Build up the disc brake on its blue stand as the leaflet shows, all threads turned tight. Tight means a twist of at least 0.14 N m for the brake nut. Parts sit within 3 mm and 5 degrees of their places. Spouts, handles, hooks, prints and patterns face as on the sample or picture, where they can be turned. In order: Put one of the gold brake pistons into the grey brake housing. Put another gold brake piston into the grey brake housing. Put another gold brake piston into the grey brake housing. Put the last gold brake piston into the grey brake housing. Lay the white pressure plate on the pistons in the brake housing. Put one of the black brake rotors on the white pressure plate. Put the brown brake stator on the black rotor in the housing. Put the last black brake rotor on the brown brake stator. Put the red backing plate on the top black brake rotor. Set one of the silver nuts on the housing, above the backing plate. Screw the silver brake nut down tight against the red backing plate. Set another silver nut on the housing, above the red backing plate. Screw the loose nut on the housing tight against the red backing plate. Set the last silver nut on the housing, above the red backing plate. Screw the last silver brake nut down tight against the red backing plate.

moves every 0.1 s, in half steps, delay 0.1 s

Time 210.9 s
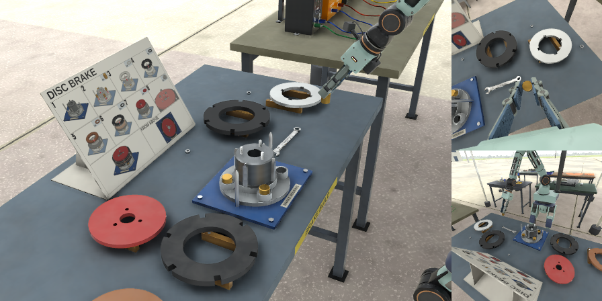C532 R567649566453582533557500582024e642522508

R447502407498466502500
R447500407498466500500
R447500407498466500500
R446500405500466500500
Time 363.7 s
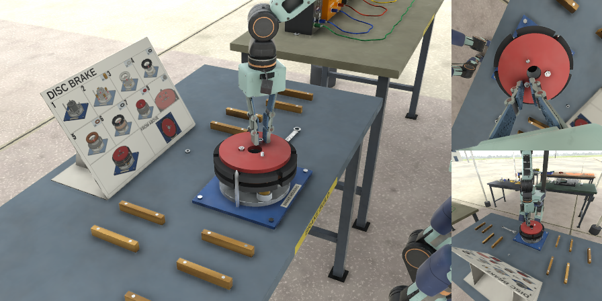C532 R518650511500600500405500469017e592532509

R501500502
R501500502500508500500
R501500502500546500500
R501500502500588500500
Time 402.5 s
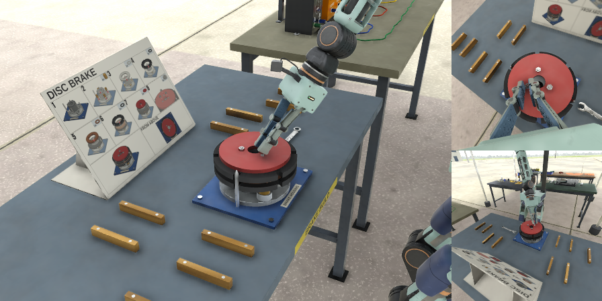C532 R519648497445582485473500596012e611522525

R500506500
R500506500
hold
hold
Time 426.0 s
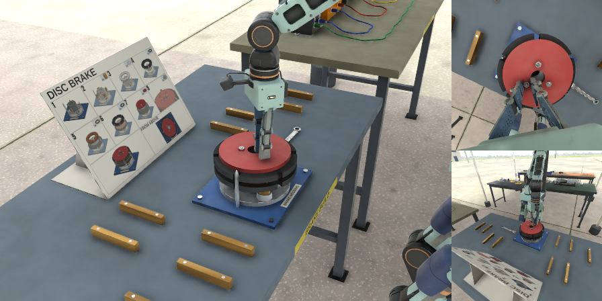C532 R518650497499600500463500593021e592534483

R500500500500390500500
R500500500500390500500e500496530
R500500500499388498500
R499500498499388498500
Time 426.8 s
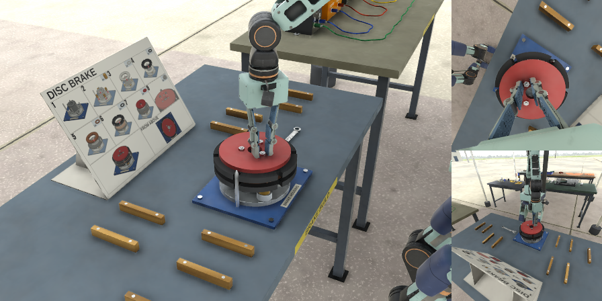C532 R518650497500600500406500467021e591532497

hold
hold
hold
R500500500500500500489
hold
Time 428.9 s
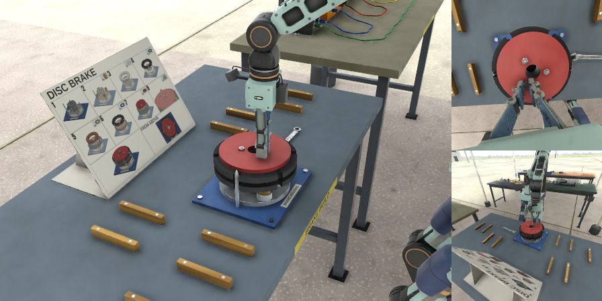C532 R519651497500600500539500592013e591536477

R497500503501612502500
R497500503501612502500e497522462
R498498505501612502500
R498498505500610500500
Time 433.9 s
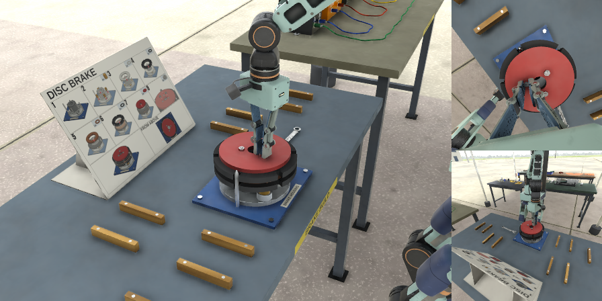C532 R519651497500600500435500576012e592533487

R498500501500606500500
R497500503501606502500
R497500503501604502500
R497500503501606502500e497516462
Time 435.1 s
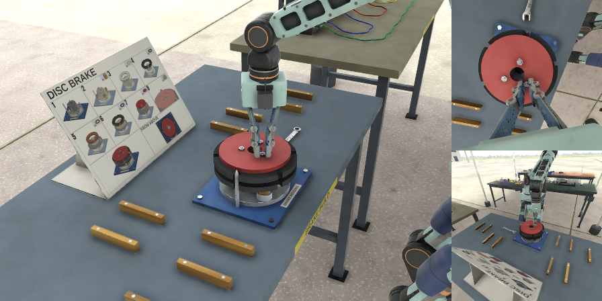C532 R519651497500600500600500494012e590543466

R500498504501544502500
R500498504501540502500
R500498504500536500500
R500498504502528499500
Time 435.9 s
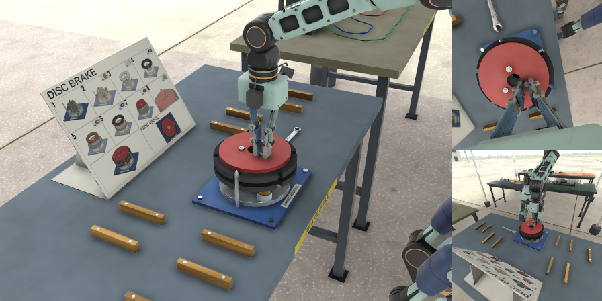C532 R518651497501600500586499449012e590546462

R500498504500502500514
hold
hold
hold
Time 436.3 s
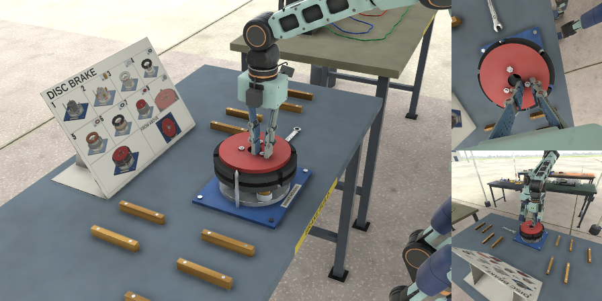C532 R518651497501600500585499448026e590546462

R500502500500474500500
R500502500500430500500
R500500500500400500500
R500498500500390500500e505478528
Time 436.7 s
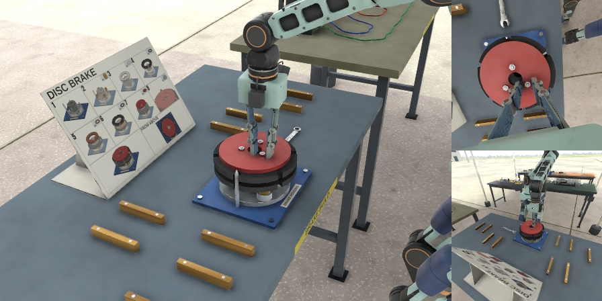C532 R518651497501600500595499470026e590544464

R500492500500414500500
R502478499500458500500
R502462499499490503505
R504446500500500504500
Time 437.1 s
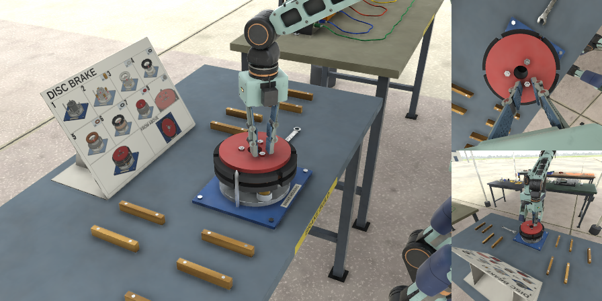C532 R518649497500600500596500529026e591540469

R509438501500502511519
R513434501500502522500
R517438499500500526518
R515448500499500522500
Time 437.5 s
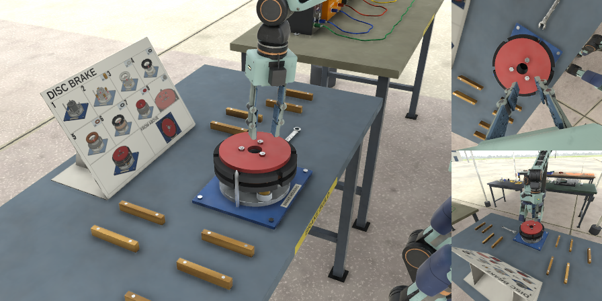C532 R520636497490600500595509528046e602530470

R509460501498500516509
R507472501500500511500e537478506
R506484500500500506500e523490499
Re510496498
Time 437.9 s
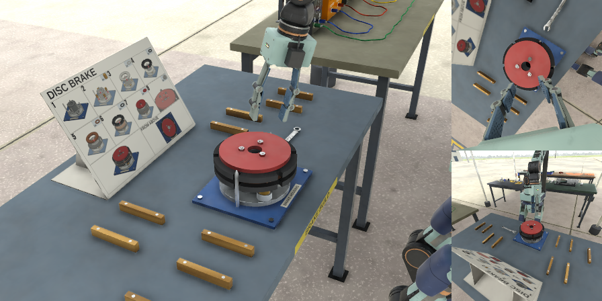C532 R523627498477597499593523529060e614521473

hold
hold
R499500498
hold
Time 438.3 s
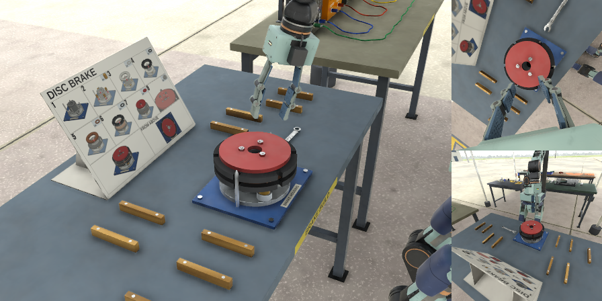C532 R523626497476597499593524529060e615521473

R500500500
hold
hold
hold
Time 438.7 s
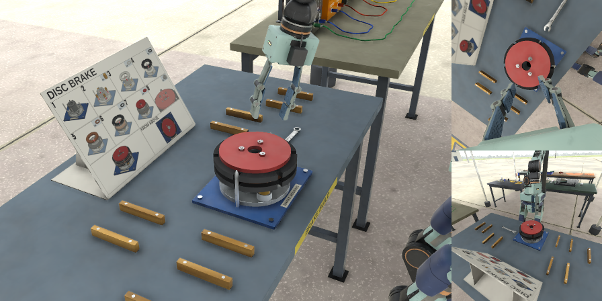C532 R523626497476597499593523529060e615521473

hold
hold
hold
hold
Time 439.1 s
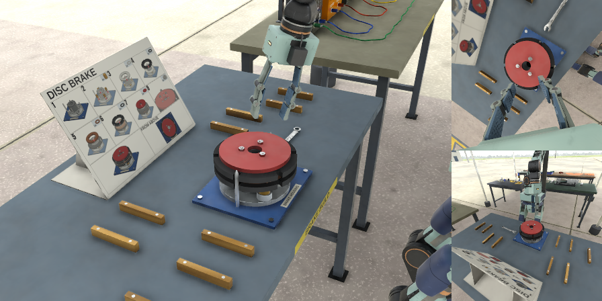C532 R523626497476597499593523529060e615521473

done
